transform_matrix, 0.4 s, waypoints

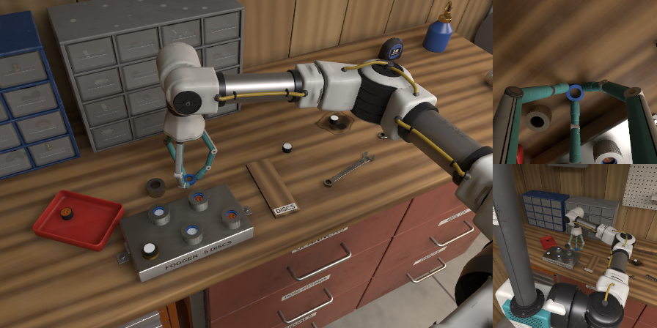R 651 35 11, 0 0 -100, -97 -25 0, 25, tips 0 -18 199, 17 10 199, -17 10 199. Camera 64 313 725, 56 -42 -72, -57 -82 4
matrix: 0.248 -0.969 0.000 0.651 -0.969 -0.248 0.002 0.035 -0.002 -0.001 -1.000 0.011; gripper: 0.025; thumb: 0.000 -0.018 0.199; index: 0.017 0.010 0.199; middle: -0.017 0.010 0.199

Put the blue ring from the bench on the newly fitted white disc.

matrix: 0.248 -0.969 0.001 0.652 -0.969 -0.248 0.002 0.035 -0.001 -0.001 -1.000 0.020; gripper: 0.010; thumb: 0.000 -0.011 0.197; index: 0.007 0.004 0.196; middle: -0.007 0.004 0.196
